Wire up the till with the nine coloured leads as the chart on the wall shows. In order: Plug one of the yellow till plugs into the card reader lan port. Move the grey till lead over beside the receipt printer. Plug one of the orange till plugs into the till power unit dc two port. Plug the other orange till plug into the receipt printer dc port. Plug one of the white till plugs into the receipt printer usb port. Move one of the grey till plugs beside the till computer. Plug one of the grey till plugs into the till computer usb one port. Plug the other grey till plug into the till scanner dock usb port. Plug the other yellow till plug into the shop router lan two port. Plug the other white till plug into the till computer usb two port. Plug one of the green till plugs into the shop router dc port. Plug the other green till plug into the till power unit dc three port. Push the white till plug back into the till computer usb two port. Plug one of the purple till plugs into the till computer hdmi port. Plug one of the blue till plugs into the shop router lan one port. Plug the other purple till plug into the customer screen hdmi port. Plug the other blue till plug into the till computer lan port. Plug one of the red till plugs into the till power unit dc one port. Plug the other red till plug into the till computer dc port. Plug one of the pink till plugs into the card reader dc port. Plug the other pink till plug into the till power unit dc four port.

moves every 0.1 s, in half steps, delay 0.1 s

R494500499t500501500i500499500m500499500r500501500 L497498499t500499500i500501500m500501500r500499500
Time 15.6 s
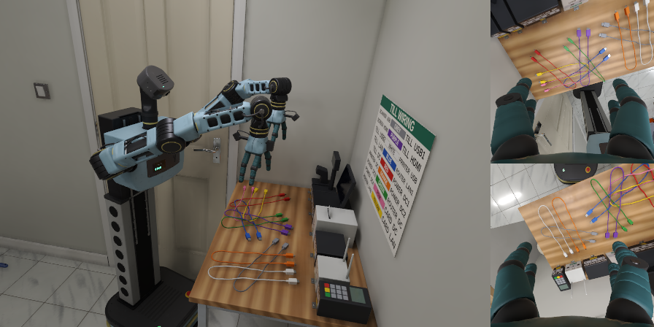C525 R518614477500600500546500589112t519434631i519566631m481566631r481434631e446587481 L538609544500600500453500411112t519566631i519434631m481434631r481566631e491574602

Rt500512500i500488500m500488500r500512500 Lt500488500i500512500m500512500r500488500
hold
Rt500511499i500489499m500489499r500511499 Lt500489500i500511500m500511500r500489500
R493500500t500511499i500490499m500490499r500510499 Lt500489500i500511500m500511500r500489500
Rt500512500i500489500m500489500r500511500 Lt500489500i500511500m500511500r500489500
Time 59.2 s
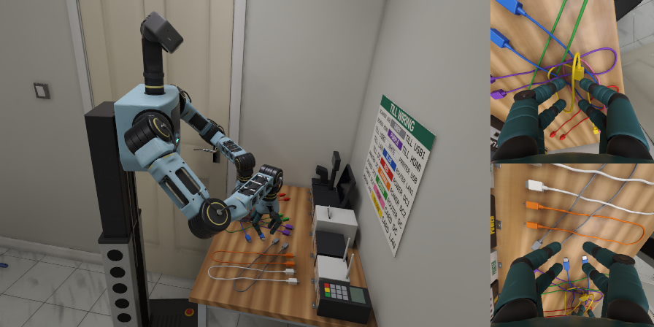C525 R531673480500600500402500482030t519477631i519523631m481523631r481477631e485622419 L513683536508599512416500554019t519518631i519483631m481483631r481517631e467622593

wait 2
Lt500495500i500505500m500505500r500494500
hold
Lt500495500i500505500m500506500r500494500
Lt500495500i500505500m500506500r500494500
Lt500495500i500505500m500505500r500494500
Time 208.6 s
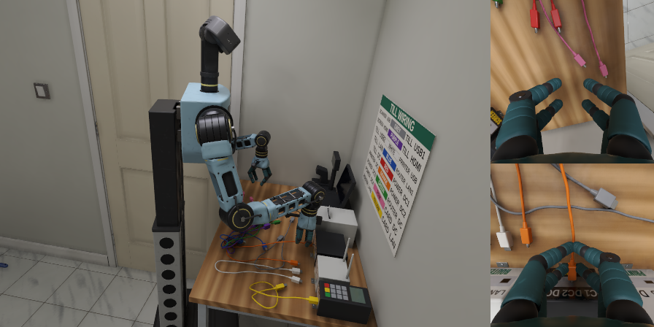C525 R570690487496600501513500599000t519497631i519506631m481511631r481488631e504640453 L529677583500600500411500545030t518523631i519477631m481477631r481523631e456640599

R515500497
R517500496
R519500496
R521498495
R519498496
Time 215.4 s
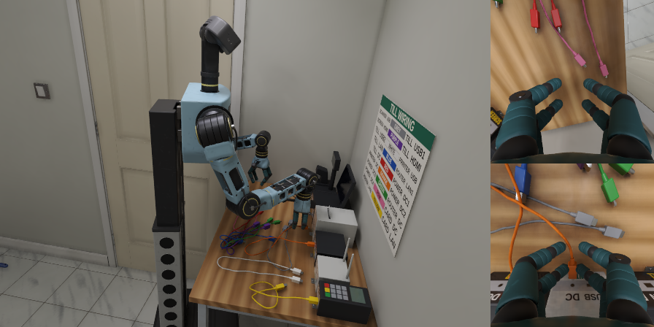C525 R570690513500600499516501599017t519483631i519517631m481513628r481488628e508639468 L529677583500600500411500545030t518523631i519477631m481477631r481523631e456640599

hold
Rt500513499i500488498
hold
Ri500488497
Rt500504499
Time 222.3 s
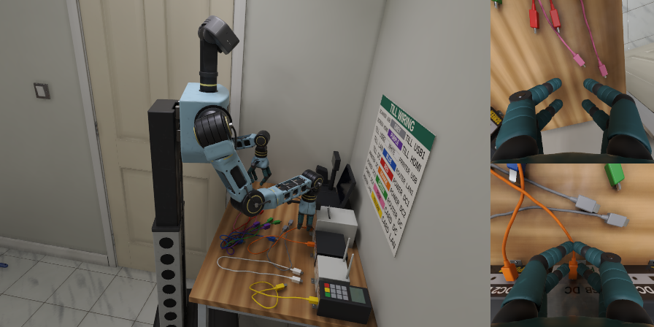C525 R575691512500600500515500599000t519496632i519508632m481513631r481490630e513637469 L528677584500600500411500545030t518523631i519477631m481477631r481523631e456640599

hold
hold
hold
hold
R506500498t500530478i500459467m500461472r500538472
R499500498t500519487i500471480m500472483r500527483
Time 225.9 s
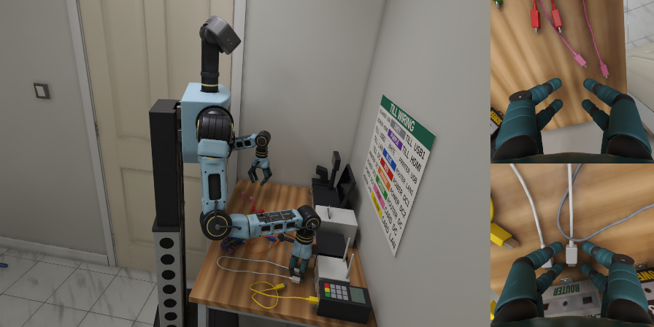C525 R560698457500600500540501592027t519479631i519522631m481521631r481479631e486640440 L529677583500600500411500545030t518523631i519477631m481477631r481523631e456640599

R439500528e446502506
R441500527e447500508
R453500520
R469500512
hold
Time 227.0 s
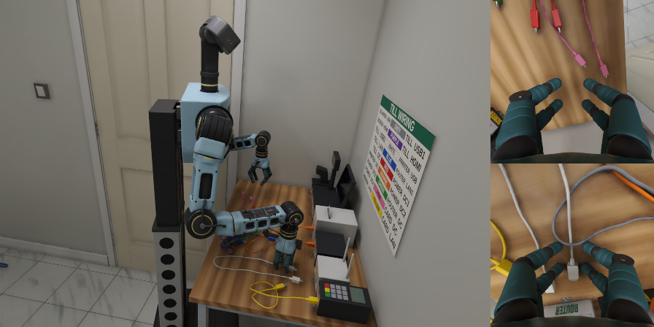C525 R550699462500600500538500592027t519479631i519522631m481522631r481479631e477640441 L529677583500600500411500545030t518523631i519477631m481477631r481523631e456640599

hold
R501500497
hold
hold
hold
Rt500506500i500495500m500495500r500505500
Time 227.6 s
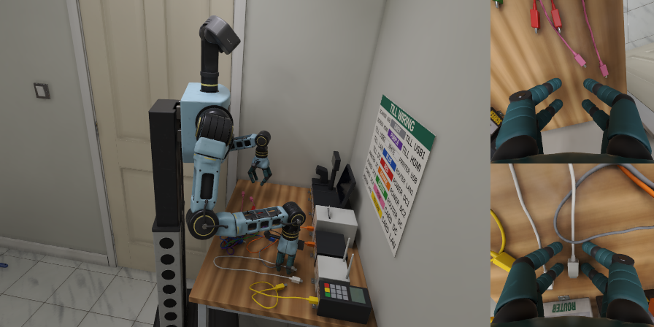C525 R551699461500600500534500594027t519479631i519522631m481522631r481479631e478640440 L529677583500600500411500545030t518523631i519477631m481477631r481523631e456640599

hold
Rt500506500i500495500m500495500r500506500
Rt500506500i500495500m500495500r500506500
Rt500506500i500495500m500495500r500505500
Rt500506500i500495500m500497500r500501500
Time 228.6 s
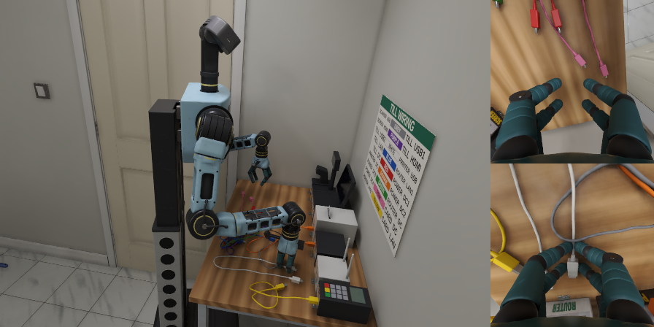C525 R551698461500600500534501594000t519494633i519510633m481517631r481485632e478640440 L529677583500600500411500545030t518523631i519477631m481477631r481523631e456640599

Rt500505498i500495498r500503499
Rt500516492i500478489m500481493r500520492
Rt500526484i500464476m500467482r500535480
Rt500532476i500456464m500459471r500541469
hold
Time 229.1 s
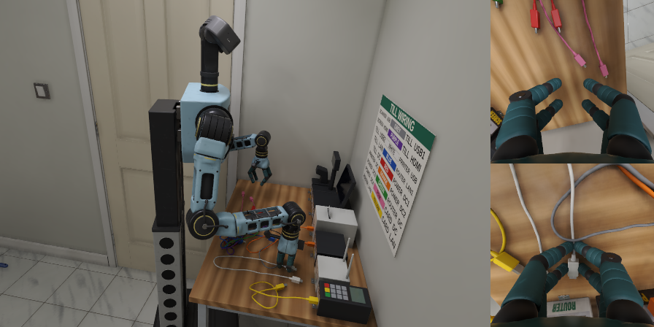C525 R551699461500600500534500594000t519496632i519509632m481515631r481488631e478640440 L529677583500600500411500545030t518523631i519477631m481477631r481523631e456640599

Rt500530478r500540470
Ri500459466
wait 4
R498484501
R498458501
R501428512
R504406531502496499500
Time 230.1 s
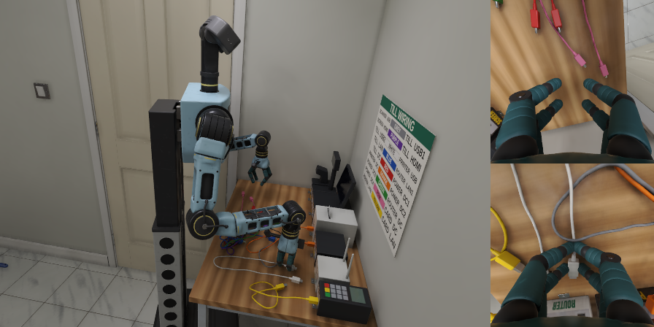C525 R551695462500600500534500594000t519498631i519508632m481515631r481489631e478640440 L529677583500600500411500545030t518523631i519477631m481477631r481523631e456640599

R512408562500494500500
R518432597500490500500
R525460621500490500500
R529482636501488502500e565516577
R529494640501488502500
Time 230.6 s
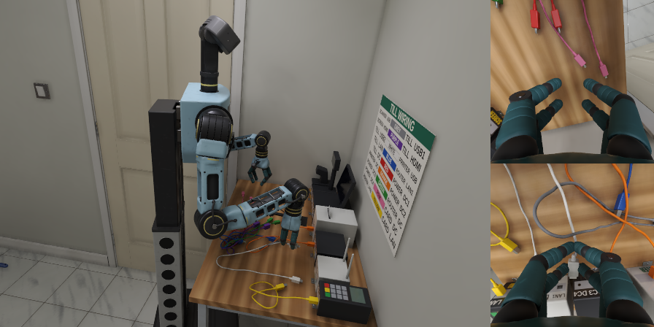C525 R554681478500600499529500596000t519498631i519508632m481515631r481489631e488642448 L529677583500600501411500545030t518523631i519477631m481477631r481523631e456640599

R528498642500486500500
R528498642502486499500
R528500639502486499500
R536510633502488499500
R547524623502488499500
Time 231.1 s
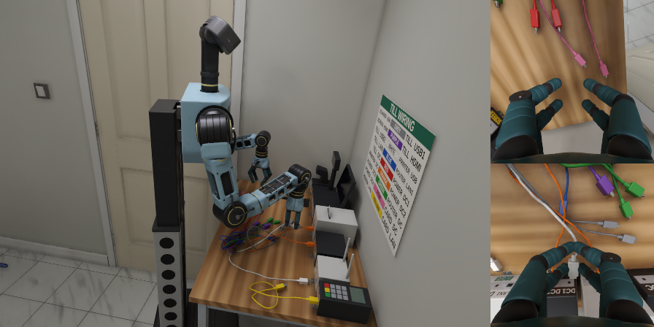C525 R561681507499600499520501598000t519498631i519508632m481515631r481489631e502642465 L529677583500600501411500545030t518523631i519477631m481477631r481523631e456640599

R553540594
R553550556503494498500
R542544522
R524528503
hold
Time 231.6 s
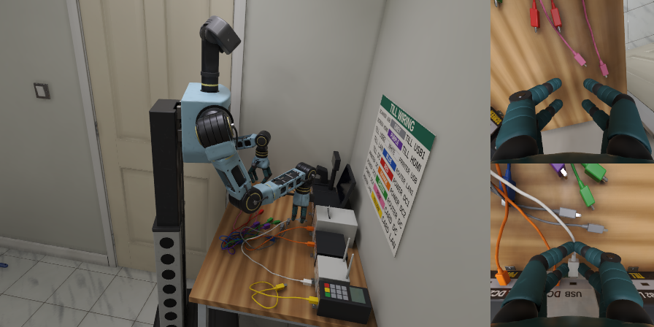C525 R571689522499600499515501599000t519498631i519508632m481515631r481489631e511637475 L529677584500600500411500545030t518523631i519477631m481477631r481523631e456640599

hold
hold
R499500498
hold
R507502495501498502500
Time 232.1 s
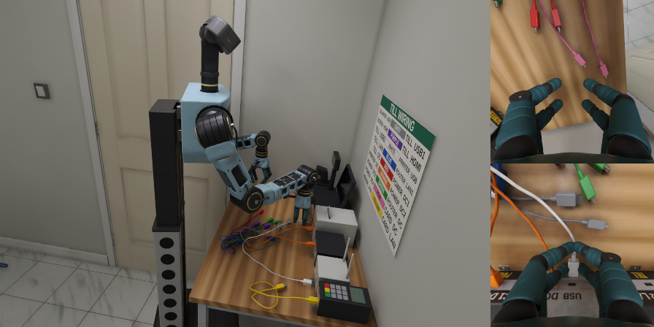C525 R572690522500600500515500599000t519498631i519508632m481515631r481489631e511637475 L529677584500600500411500545030t518523631i519477631m481477631r481523631e456640599

R514502493502496506500
R519502492500494507500
R519500492
R511500495
hold
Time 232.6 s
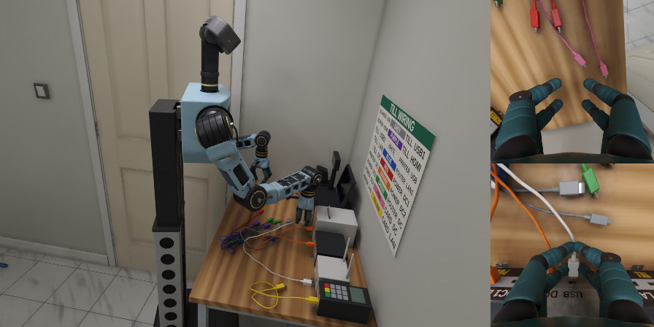C525 R575691520496600500512501599000t519498631i519508632m481515631r481489631e515635475 L529677583500600500411500545030t518523631i519477631m481477631r481523631e456640599

hold
R499498498
hold
hold
hold
R502498499
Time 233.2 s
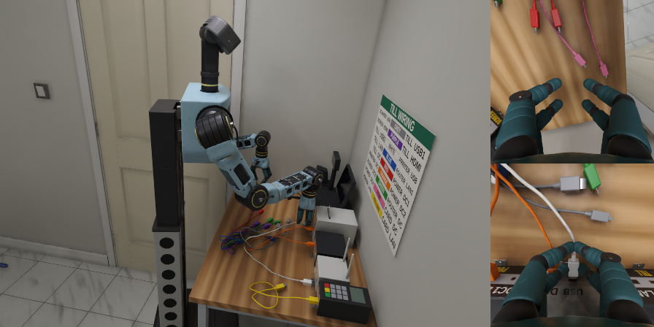C525 R575691520496600500512501599000t519498631i519508632m481515631r481489631e515635475 L529677583500600500411500545030t518523631i519477631m481477631r481523631e456640599

R503498498
R506498498
R509498496
R509498496
R512498496
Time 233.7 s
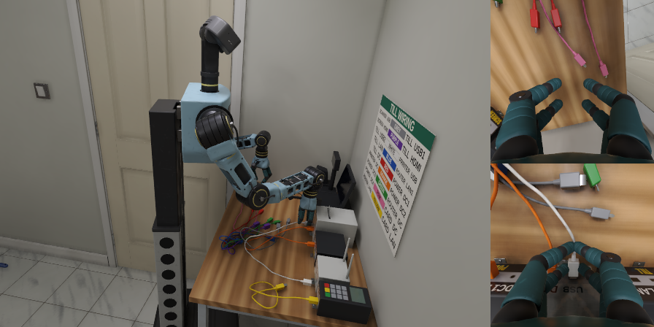C525 R577690520496600500512501599000t519498631i519508632m481515631r481489631e516634476 L529677583500600500411500545030t518523631i519477631m481477631r481523631e456640599

R514500495
R517500496
R518500495
R521498495
R523498494
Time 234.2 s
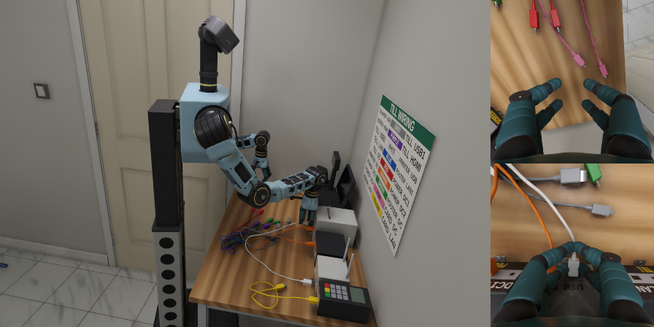C525 R578690520496600500512501599000t519498631i519508632m481515631r481489631e518633476 L528677584500600500411500545030t518523631i519477631m481477631r481523631e456640599

R519500496
hold
hold
hold
hold
R506500498t499524483i500462470m500462475r500536474 Lt500498500i500504499m500504499r500496499
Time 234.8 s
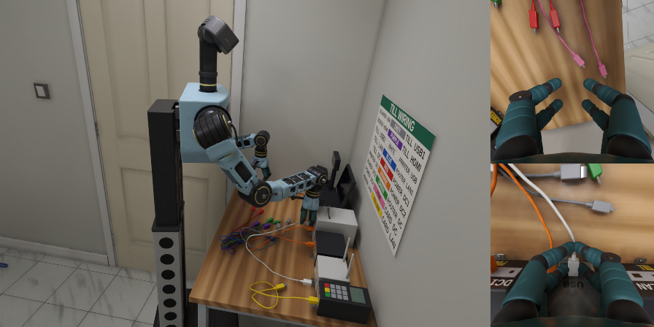C525 R579690520496600500512501599000t519498631i519508632m481515631r481489631e519633476 L528677584500600500411500545030t518523631i519477631m481477631r481523631e456640599

R499500498t500509492i500479486m500477488r500521488 Lt500493498i500513496m500512496r500487496
Rt500490499i500502497m500496498r500501498 Lt500498500i500505499m500505499r500495499
R499496498t500484501i500512500m500504501r500493501 Lt500492498i500512496m500512496r500488496
R492474496501500497500t500484502i500514501m500505501r500493501 Lt500502501i500494502m500494502r500506502
R484454494501500494500t500490502i500513502r500493501
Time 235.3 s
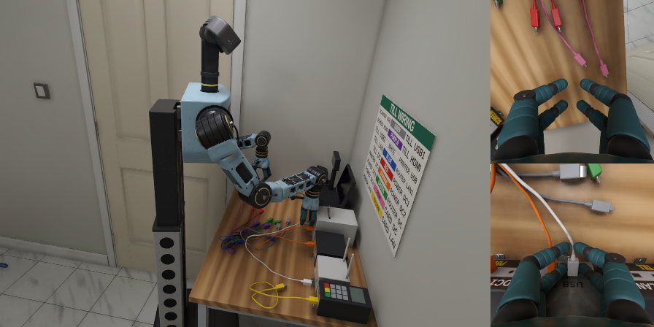C525 R579689520497600500512500599020t519481631i519517631m481518631r481483631e518634476 L529677584500600500411500546017t518518630i519485629m481485629r481515629e456640599

R484456494t500497500i500505500m500502500 Le508488543
R487472495i500501500r500499500 Lm500496501e520472586
Rt500501500i500499500 Lr500501500e533454618
Ri500499500m500499500 L500500500e542442624
Le550432618
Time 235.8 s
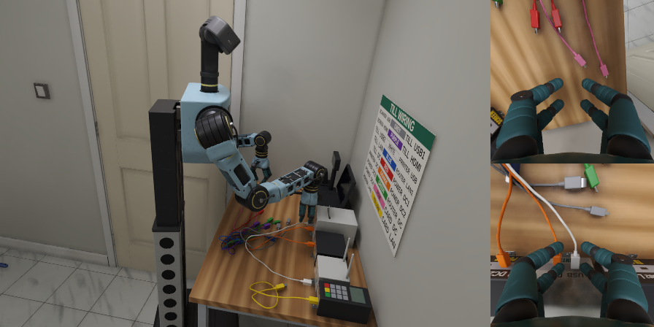C525 R577684519499600500512500599023t519481631i519520631m481520631r481480631e516635474 L529677583500600501411500546026t518521631i519479631m481479631r481521631e461634615

Le555424611
Le558418598
Le559416585
L499502498
hold
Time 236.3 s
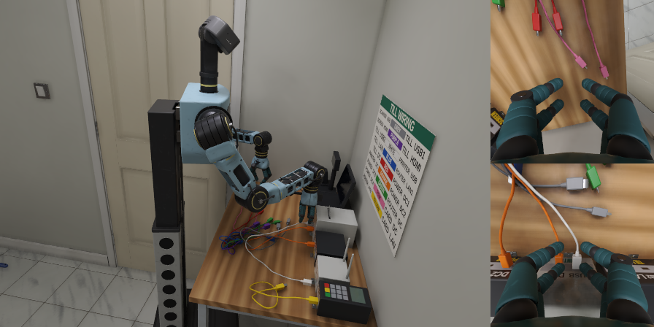C525 R577684519499600500512500599023t519481631i519520631m481519631r481480631e516635474 L529677582500600501411500546026t518521631i519479631m481479631r481521631e467627626

L499502498500500500500
hold
hold
R480496482500498500500 L512498475
R464494462501496497500 L527496447499498498500
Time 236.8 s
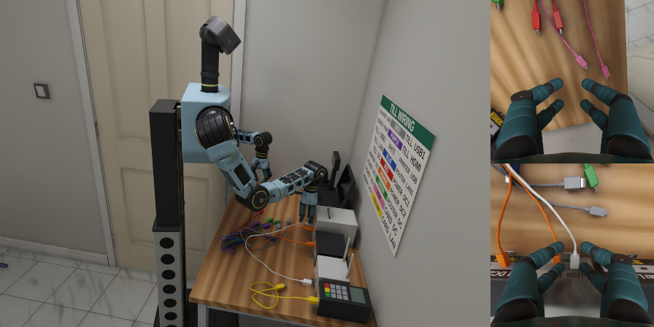C525 R576684519499600500512500599023t519481631i519520631m481519631r481480631e515635474 L529677582500600501411500546026t518521631i519479631m481479631r481521631e467627625

R438492436501492497500 L548496411497494499500
R420492412501490497500 L563494383
R405490398500488500500 L575494366500492500500
R396488392498486501500 L579492358500492500500
R395488390498486501500 L581492357499492498500
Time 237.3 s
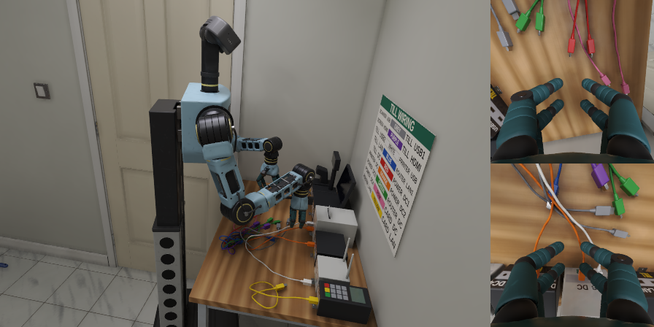C525 R561682502501600501505499600023t519481631i519520631m481519631r481480631e500642457 L542677560499600500409499541026t518521631i519479631m481479631r481521631e485638607

R399488397498488501500 L576492364499494498500
R427492426498490501500 L554494402
R458494461 L528496446
L509498482498498497500
hold
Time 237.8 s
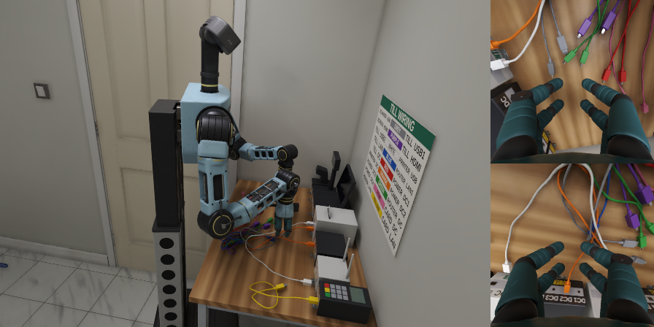C525 R548680488501600501499499600023t519481631i519520631m481519631r481480631e487641444 L553676541500600500408499539026t518521631i519479631m481479631r481521631e498638591

hold
hold
hold
R465496463500496500500e465492473 L524504457500498500500
R432492430500492500500 L546510419500496500500
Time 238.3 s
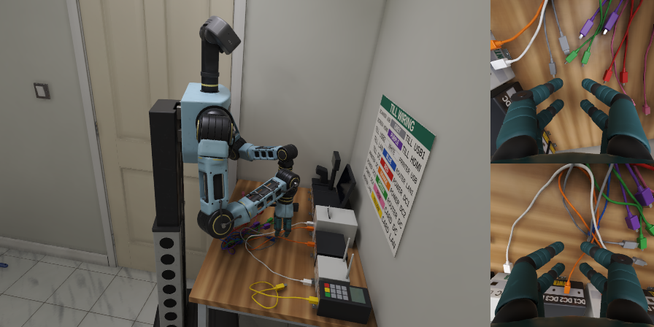C525 R547680488501600500498500600023t519481631i519520631m481519631r481480631e486641443 L553676540500600500408500538026t518521631i519479631m481479631r481521631e498638590

R408490406500490500500 L549526413
R403490399500488500500 L534536433502496499500
R416490414498490501500 L517532464
R434490436498490501500
R461492464
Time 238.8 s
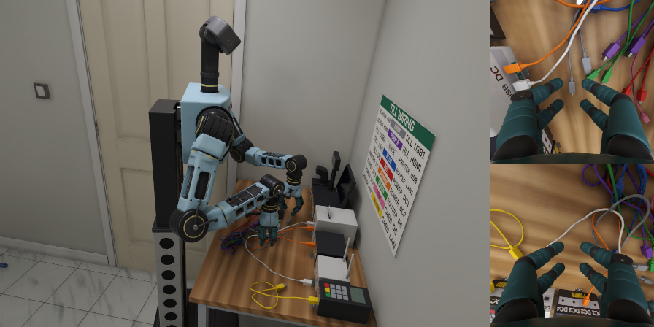C525 R530678469501600501491499600023t519481631i519520631m481519631r481480631e467631426 L560682527500600501407499536026t518521631i519479631m481479631r481521631e505636579

L501502504
R492498496
hold
hold
hold
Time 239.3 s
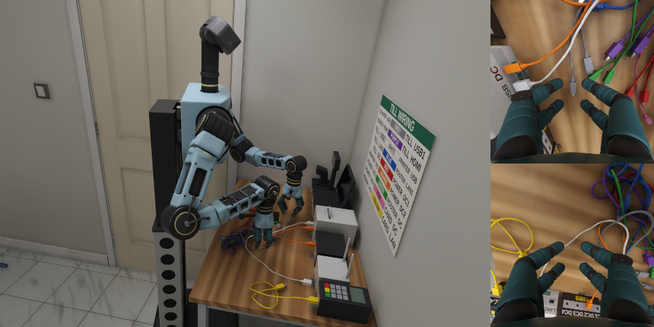C525 R527678467500600500490500599023t519481631i519520631m481519631r481480631e465629423 L561682527500600500407500536026t518521631i519479631m481479631r481521631e505636579

hold
hold
R498500504 L498498504
hold
L498498504
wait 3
L498520501500498500500r500501500
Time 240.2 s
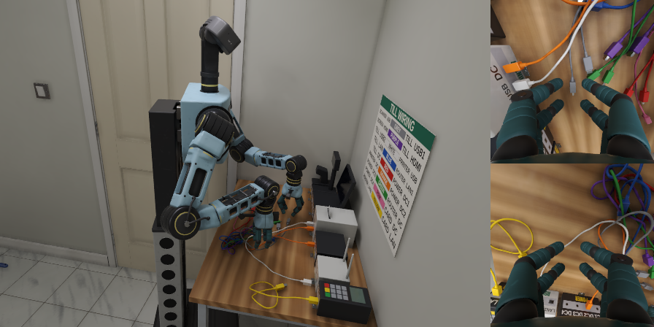C525 R527678468500600500490500599023t519481631i519520631m481519631r481480631e465629424 L561682528500600500407500536026t518521631i519479631m481479631r481521631e505636579

L498542501500496500500
L499562498500494500500
L499568498499494498500
L498564497499494498500
L497556499499494498500
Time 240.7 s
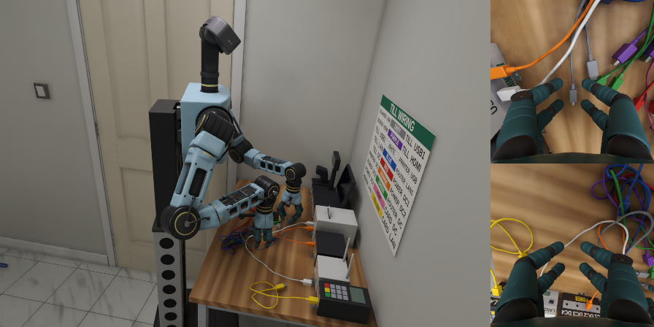C525 R527678468500600500490500599023t519481631i519520631m481519631r481480631e465629424 L561693527500600500405500532026t518521631i519479631m481479631r481522631e503637578

L497536499
hold
hold
Li500499500
hold
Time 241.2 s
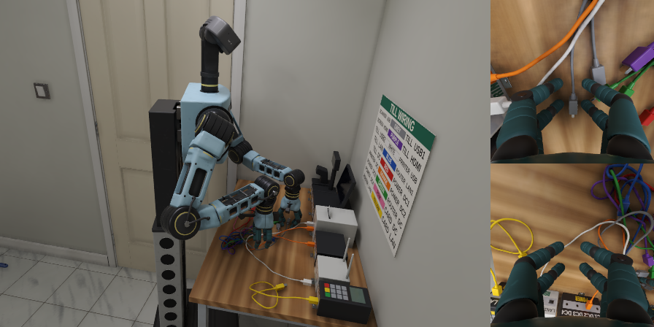C525 R527678468500600500490500599023t519481631i519520631m481519631r481480631e465629424 L561698527500600500405500531026t518521631i519479631m481479631r481522631e503637577

hold
Lt500496500i500505500m500505500r500495500
L498502501
Lt500496500i500505500
Lt500496500i500505500m500505500r500495500
Lt500496500i500505500m500505500r500495500
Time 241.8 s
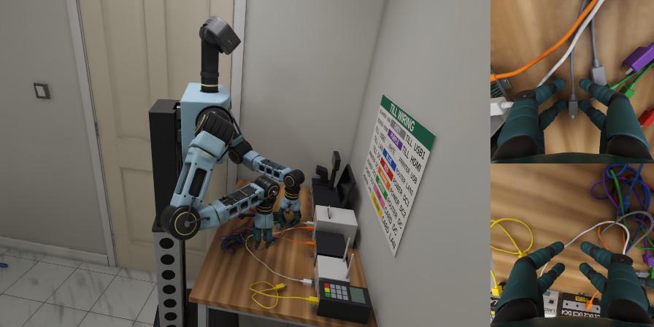C525 R527678468500600500490500599023t519481631i519520631m481519631r481480631e465629424 L561698527500600500405500531014t518515631i519485631m481485631r481516631e503637577

Lt500496500i500505500m500505500
Lt500496500i500505500m500505500r500495500
Lt500496500i500505500m500499500r500501500
Lt500496501i500505500m500499500r500501500
Lt500496500i500505500
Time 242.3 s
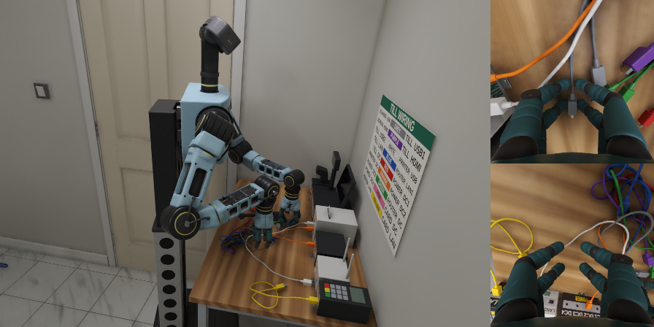C525 R527678468500600500490500599023t519481631i519520631m481519631r481480631e465629424 L561698527500600500405500531003t518510631i519491631m481486632r481515632e503637577

Lt500495500i500505500
Lt500494500i500506500
Li500507499
Lt500492497i500511495m500510497r500490497
Lt500480489i500529483m500527487r500473487
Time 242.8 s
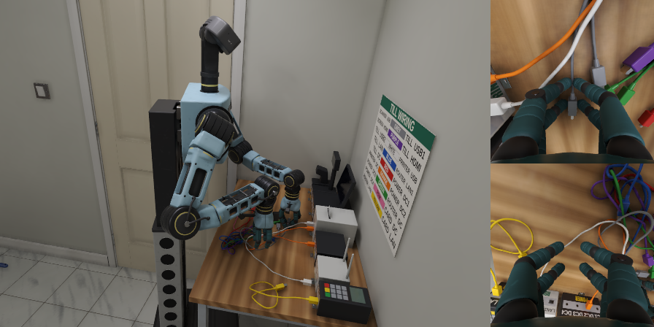C525 R527678468500600500490500599023t519481631i519520631m481519631r481480631e465629424 L561698527500600500405500531000t518508633i519492633m481487631r481514631e503637577

Lt500471480i500541468m500539473r500461474
Lt500468477i500544462m500542468r500458469
Lt500469478
L499500503i500542464
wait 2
Lm500540469
L500492510
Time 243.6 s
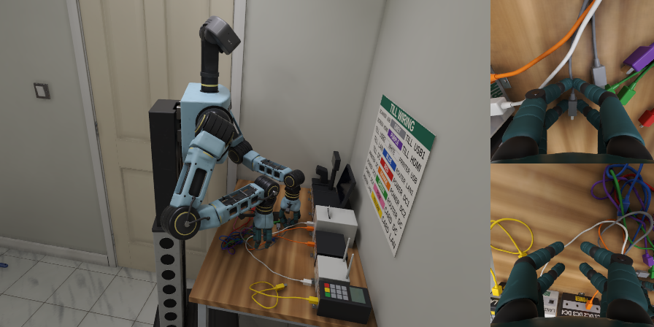C525 R527678468500600500490500599023t519481631i519520631m481519631r481480631e465629424 L561698527500600500405500531000t518507632i519494632m481489631r481512631e503637577

L504478527
L505468553500504500500
L506470579500510500500
L504478597500514500500
L501488607500518500500
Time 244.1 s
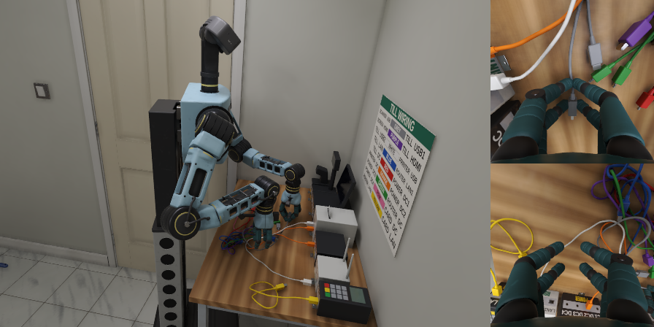C525 R527678468500600500490500599023t519481631i519520631m481519631r481480631e465629424 L562693538501600500406501535000t518507632i519494632m481489631r481512631e501637585

L500496609501518502500
L503504610501518502500
L506516596501514502500
L509526576500510500500
L510528549
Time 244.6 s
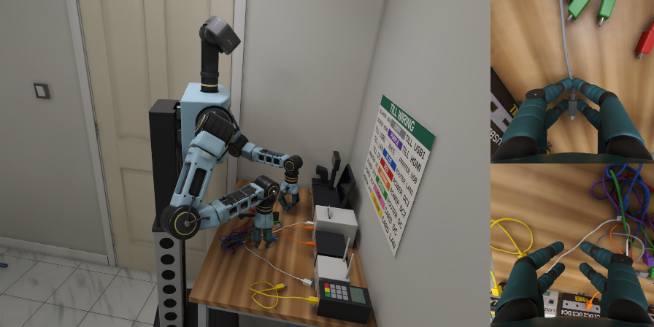C525 R527678468500600500490500599023t519481631i519520631m481519631r481480631e465629424 L563695558500600500411500545000t518507632i519494632m481489631r481512631e498636598

hold
L502508510
hold
hold
hold
Lt500473481i500538469m500537473r500462473
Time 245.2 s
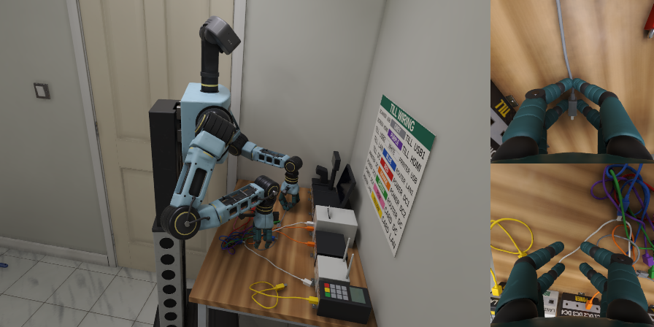C525 R527678468500600500490500599023t519481631i519520631m481519631r481480631e465629424 L565698561500600500411500546000t518507632i519494632m481489631r481512631e498636599

Lt500489491i500520486m500520488r500479488
Lt500509498i500493497m500497498r500502498
Lt500515500i500483500m500488500r500511500
Lt500517501i500481500m500487500r500512500
Lt500511501i500486501m500489501r500510501
Lt500503500i500495500m500496500r500504500
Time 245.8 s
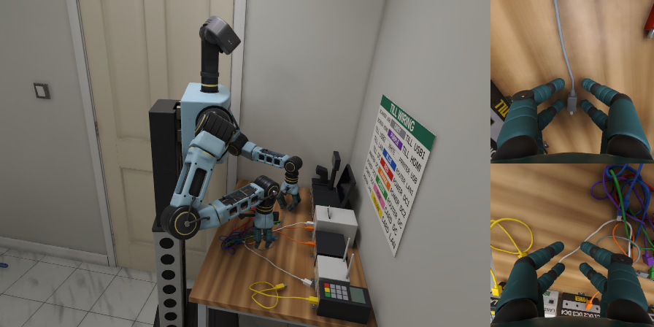C525 R527678468500600500490500599023t519481631i519520631m481519631r481480631e465629424 L565698561500600500411500546031t518524631i519477631m481477631r481523631e498636599

hold
Lm500501500r500499500
Lt500499500
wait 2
L490500502500502500500
L482502505500506500500
L478498508
L480492509
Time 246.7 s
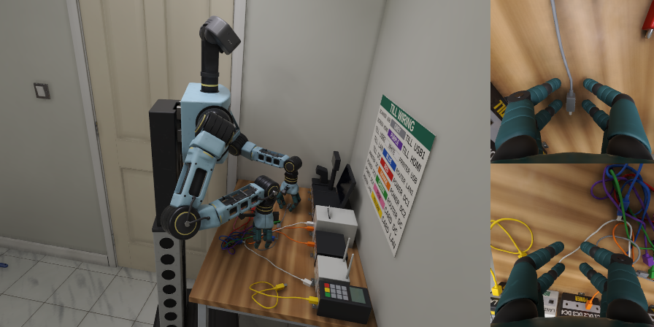C525 R527678468500600500490500599023t519481631i519520631m481519631r481480631e465629424 L563698562500600500412500548031t518523631i519476631m481477631r481523631e497636601

L481486511
L481484511
L480486509
L480486509
L486490507
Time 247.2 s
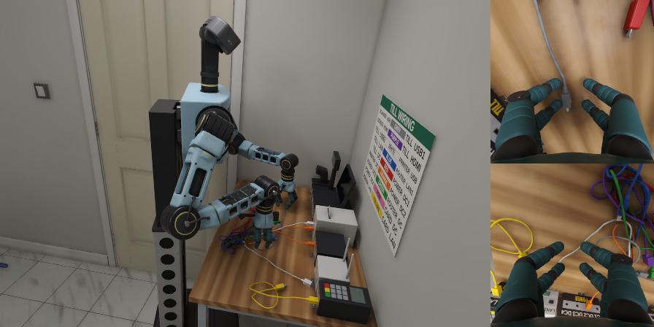C525 R527678468500600500490500599023t519481631i519520631m481519631r481480631e465629424 L559695564500600500412500548031t518523631i519476631m481477631r481523631e493636604

L491494504
hold
hold
hold
L510502493500492500500
L520504486500484500500
